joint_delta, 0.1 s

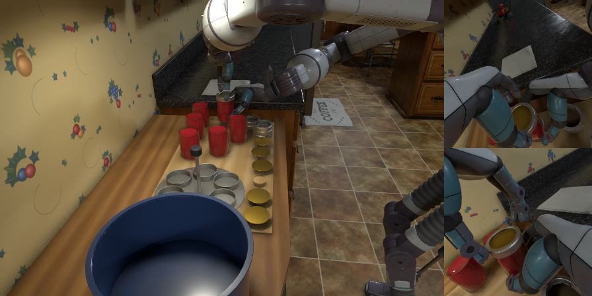R joints 78 32 -84 110 0 -72 148, 751 60 66, 51 61 -60, 76 -65 -1, 58, tips 21 18 153, 29 97 154, 5 97 155. L joints 124 38 -117 95 109 -35 -15, 757 58 150, -2 0 -100, -47 88 1, 78, tips 21 -9 153, 34 -107 155, 9 -108 155. Torso joints 495. Base. Camera 312 1083 551, 36 -79 -50, -92 -40 -4

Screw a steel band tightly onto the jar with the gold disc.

R499500500501500499500485t503531494i500480497m501487497 L565479407542372575760499t500500500i500499500m499501500 T501 B500500500
